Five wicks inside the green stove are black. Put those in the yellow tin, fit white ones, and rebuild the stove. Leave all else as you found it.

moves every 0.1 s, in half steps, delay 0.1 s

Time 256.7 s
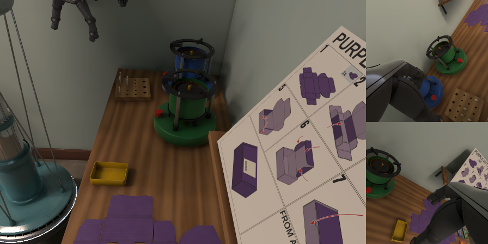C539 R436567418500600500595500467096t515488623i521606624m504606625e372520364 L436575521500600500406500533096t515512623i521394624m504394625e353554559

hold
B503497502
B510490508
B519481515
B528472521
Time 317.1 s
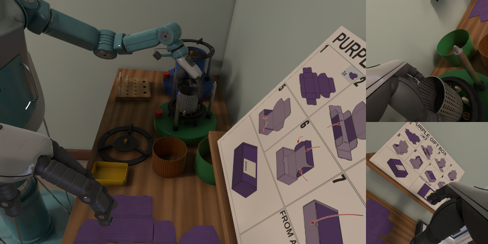C539 R471567292529596496595471488096t515488623i521606624m504606625e376566273 L519634460500600500410500543053t515499624i515406625m506456574e435610497

L500490500t500480500m500500497
L500474500m500500497
L496446502500508500500t501480500m500500497
L493420503502516499500m500500497
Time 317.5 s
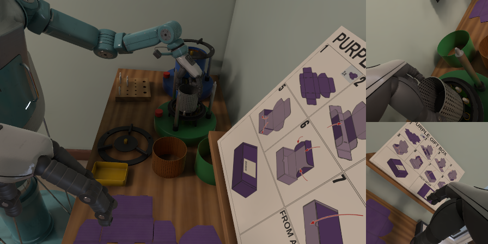C539 R471567292529596496595471488096t515488623i521606624m504606625e376566273 L519631460500600500410500543051t515499625i515409626m506456570e436609497

L485402505500526500500m501500497
L475396507500532500500
L468400508500536500500m500500497
L465408510500538500500
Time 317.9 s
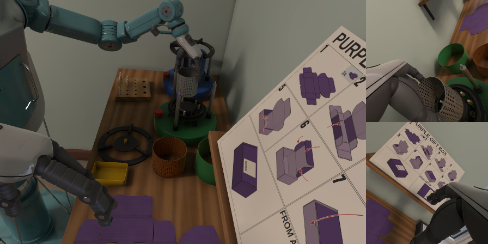C539 R471567292529596496595471488096t515488623i521606624m504606625e376566273 L515612461500600500419500558051t515499625i515409626m507456567e440600498

L463428510498534501500m500500497
L459450512500530500500
L446470516501530502500e487488530
L433482522501534502500m500499499e473492548
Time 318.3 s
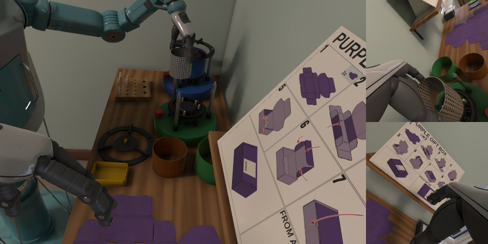C539 R471567292529596496595471488096t515488623i521606624m504606625e376566273 L507597463501600500436500577051t515499625i515409626m507456564e441593501

L427504523501536502500e463502554
L429528522498538501500e455510556
L440550517499538503500e456520547
L453566513499538503500e462526533
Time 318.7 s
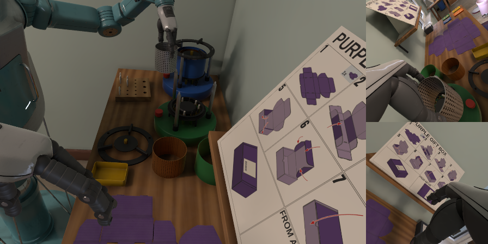C539 R471567292529596497595471488096t515488623i521606624m504606625e376566273 L493597468501600500457500590051t515499625i515409626m507455563e434593512

L461576511501538502500e467534520
L463576510500538500500e469534514
L461576511500538500500
L459578512500538500500
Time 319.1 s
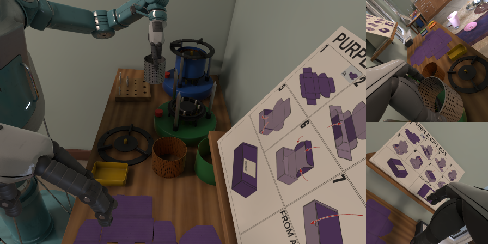C539 R471567292529596497595471488096t515488623i521606624m504606625e376566273 L484612471501600500484500599051t515499625i515409626m507455563e427599517

L459582512501538502500
L458586513501538502500
L459592512500538500500
L463598510500536500500
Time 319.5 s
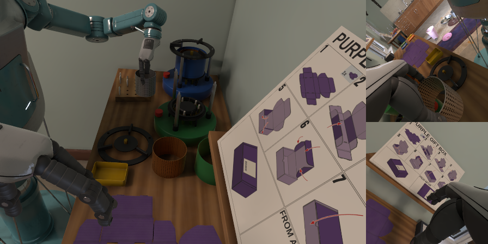C539 R471567292529596497595471488096t515488623i521606624m504606625e376566273 L475629473500600500512500599051t515499625i515409626m507455563e420606519

L473598508500530500500
L485594505500522500500
L492576502500512500500
L497552499
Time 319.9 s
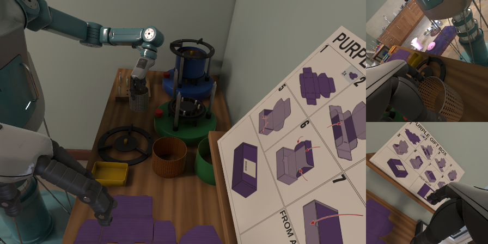C539 R471567292529596497595471488096t515488623i521606624m504606625e376566273 L469650475501600500534500594051t515499625i515409626m507455563e415612519

L500536500
L500526500
L500516500
L500506500
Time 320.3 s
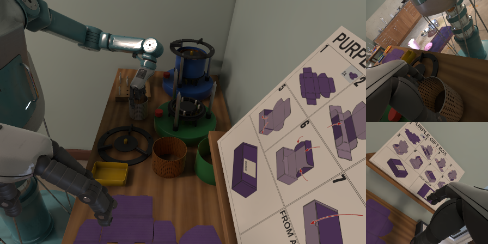C539 R471567292529596496595471488096t515488623i521606624m504606625e376566273 L469659475500600500535500594051t515499625i515409626m507455563e414615517

hold
hold
Lt502482500i501519500
Lt501492500i501508500
Lt500501500i500499500
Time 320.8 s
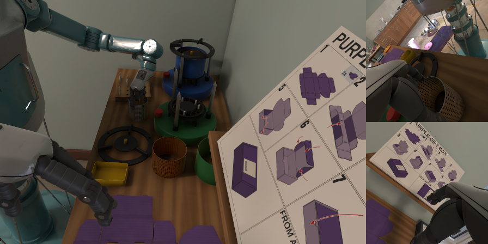C539 R471567292529596496595471488096t515488623i521606624m504606625e376566273 L469659475501600500535500594051t515499625i515409626m507455563e414615517

hold
Lt500501500i500498500
Lt500502500i500498500
Lt500504500i500497500
Lt500507500i500493500m500501505
Li500493500m500501506
Lm500500506
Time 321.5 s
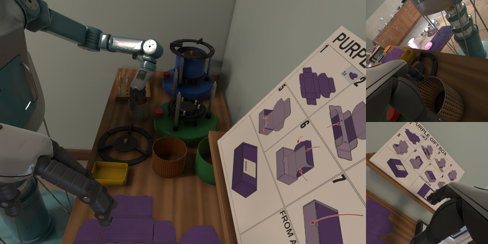C539 R471567292529596496595471488096t515488623i521606624m504606625e376566273 L469660475501600500535500594061t515505624i515403626m507456564e414615517

Lt500501500m500500506
Li500499500m500500505
Lm500500504
L500494500
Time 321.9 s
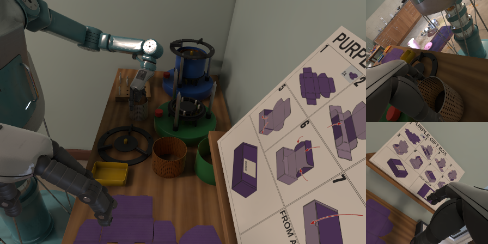C539 R471567292529596496595471488096t515488623i521606624m504606625e376566273 L469659475501600500535500594066t515508624i515398625m507456572e414615517

L500486500
L500470500
L500458500
L500458500
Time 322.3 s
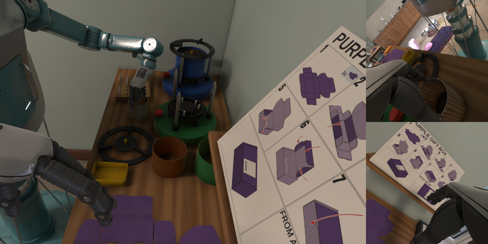C539 R471567292529596496595471488096t515488623i521606624m504606625e376566273 L469656475501600500535500594066t515508624i515398625m507456574e414614518

L500470500
L500484500
L500494500
hold
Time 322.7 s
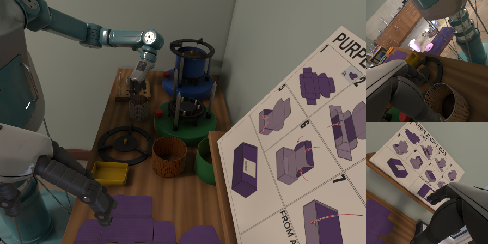C539 R471567292529596496595471488096t515488623i521606624m504606625e376566273 L469650475501600500535500594066t515508624i515398625m507456574e415612519

hold
L500486500t500499500i500501500
L502466499500498500500t500493500i500506500
L511442499500490500500t500488500i500511500
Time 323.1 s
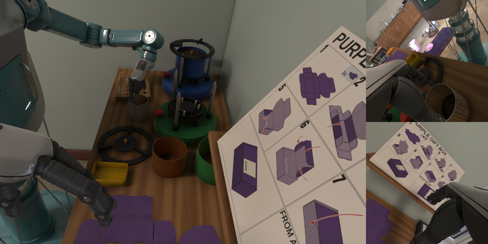C539 R471567292529596496595471488096t515488623i521606624m504606625e376566273 L469649475501600500535500594066t515508624i515399625m507456574e415612519

L523428498501478502500t500488500i500512500
L540430495501468502500t500489500i500512500
L552442494500464500500t500488500i500513500
L557450494500464500500t500488500i500512500
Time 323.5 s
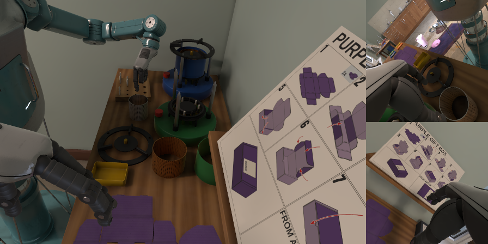C539 R471567292529596496595471488096t515488623i521606624m504606625e376566273 L473635475500600500522500598045t515495625i515413625m507456574e419607519

L552454494500464500500t500489500i500512500
L549456493500462500500t500491500i500512500
L548458495500462500500t500491500i500512500
L548458495500462500500t500491500i500505500
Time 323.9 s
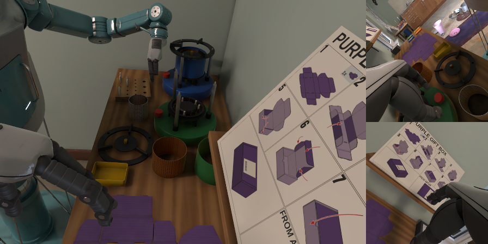C539 R471567292529596496595471488096t515488623i521606624m504606625e376566273 L485625473500600500495500600024t515481625i515428625m507456574e425604516

L550460494499462498500t500490500i500505500
L552462494499464498500t500497499i500506499
L554464493500464500500t500499500i500502500
L560468492500462500500t500498499i500502499
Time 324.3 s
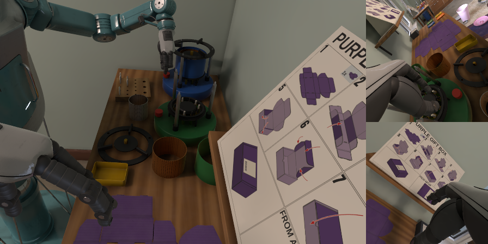C539 R471567292529596496595471488096t515488623i521606624m504606625e376566273 L495616472499600500468500595010t515471625i515436625m507456574e430600513

L566474491502462499500t500490498i501508498m500500498
L573482491502464499500t500499500i500499500m500500501
L573488491499468498500t501495499i501505499m500501500
L563494493499476498500t500503501i499496501m500500501
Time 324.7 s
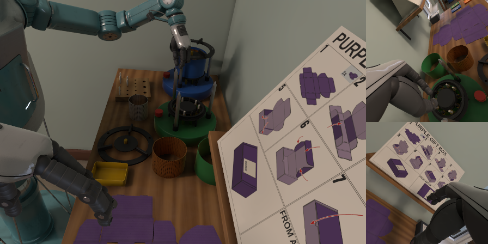C539 R471567292529596496595471488096t515488623i521606624m504606625e376566273 L509611470499600500443499582002t515466623i516442624m507456573e437595506

L544498495502484499500
L522500496502492499500i499496501
hold
hold
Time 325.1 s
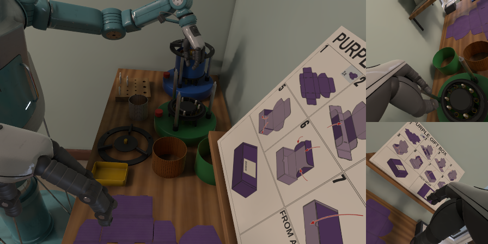C539 R471567292529596496595471488096t515488623i521606624m504606625e376566273 L519610469499600500433499574006t515469624i515438625m507456574e442591500

hold
L502504495500494500500
L503508488498488501500
L505512478496480502500
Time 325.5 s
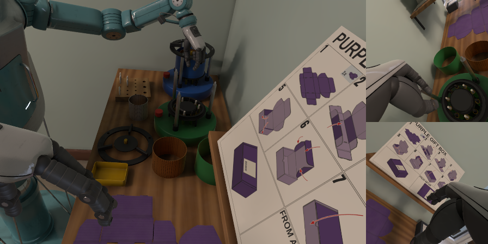C539 R471567292529596496595471488096t515488623i521606624m504606625e376566273 L519610468499600500432499573007t515469624i515438625m507456574e442591500

L506514471496472502500
L505514469496466502500
L506516471496464502500
L507514472496464502500
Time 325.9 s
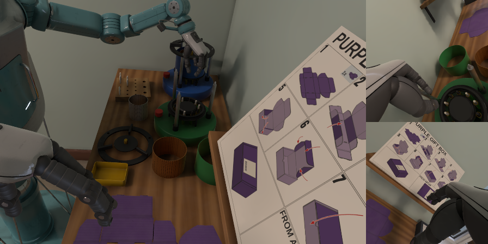C539 R471567292529596496595471488096t515488623i521606624m504606625e376566273 L520613463498600497419500559007t515469624i515438625m507456574e441595499

L505514473496464502500
L503514474496464502500
L503514474495464503500
L504516476494464501500
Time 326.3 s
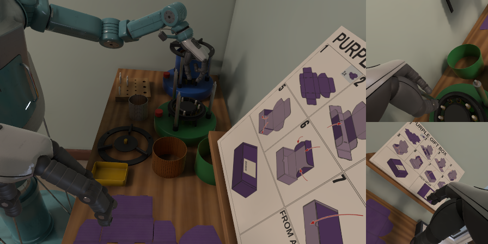C539 R471567292529596496595471488096t515488623i521606624m504606625e376566273 L521616456498600494405500532007t515469624i515438625m507456574e441599497

L503520479496464500500
L503524483496464500500
L502526486496464500500e499514487
L501530488496464500500e498514490
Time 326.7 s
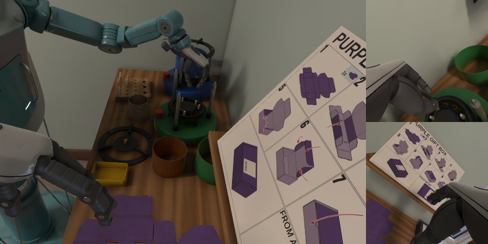C539 R471567292529596496595471488096t515488623i521606624m504606625e376566273 L522620452499599490400500510007t515469624i515438625m507456574e441602493

L502534490496464500500
L500542491496464500500
L501550493496468500500
L501572497497480499500
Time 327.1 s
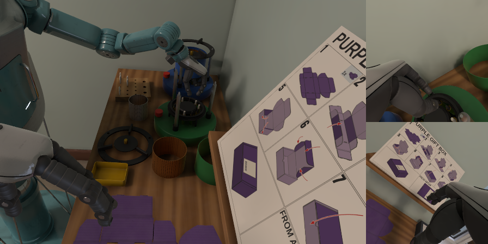C539 R471567292529596496595471488096t515488623i521606624m504606625e376566273 L523627450503599487401500483007t515469624i515438625m507456574e440606490

L500586500
L498578501
L500556500
L500536500
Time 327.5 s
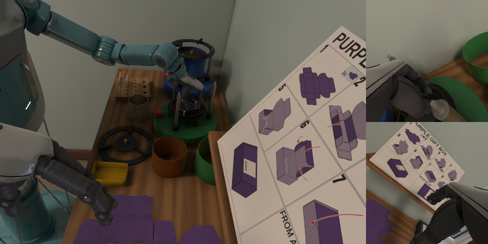C539 R471567292529596496595471488096t515488623i521606624m504606625e376566273 L523644450504599486403500475007t515469624i515438625m507456574e437613489

L500524500
L500512500
hold
hold
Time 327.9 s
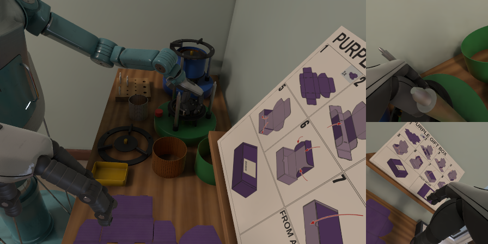C539 R471567292529596496595471488096t515488623i521606624m504606625e376566273 L523648450504599486403500475006t516468624i515438625m507456574e435615488

Lt499503501
hold
L499502498
L500502496t499504501
L499500494
L498500496t499505500
hold
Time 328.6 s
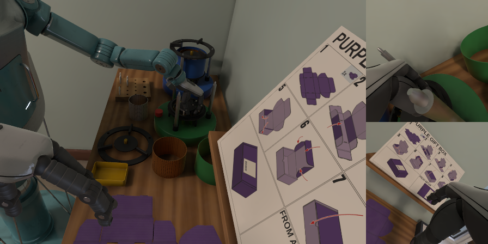C539 R471567292529596496595471488096t515488623i521606624m504606625e376566273 L523649449504599486403500474005t515467624i515438625m507456574e436615488

Lt499506501
hold
Lt499502501i500502500
Lt500497500i501504500
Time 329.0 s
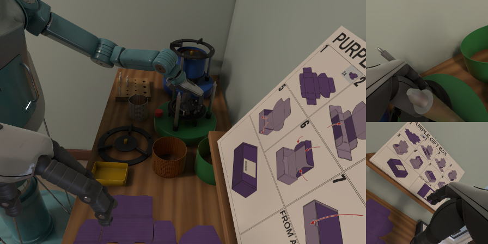C539 R471567292529596496595471488096t515488623i521606624m504606625e376566273 L523649449504599486403500474005t515467624i515438625m507456574e436615488

Lt500496500
Li501505500
Lt500497500i500504500
Lt500497500i499500500
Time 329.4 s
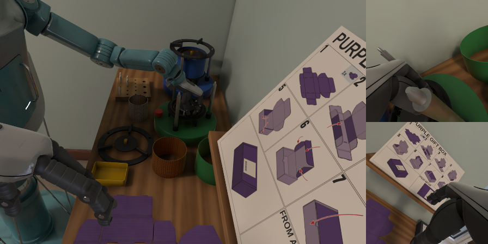C539 R471567292529596496595471488096t515488623i521606624m504606625e376566273 L523649449504599486403500475000t515464624i516441626m507456574e435615488

Lt500497501i500499500
Lt500497500
Lt500495500
Lt500497499i501503499
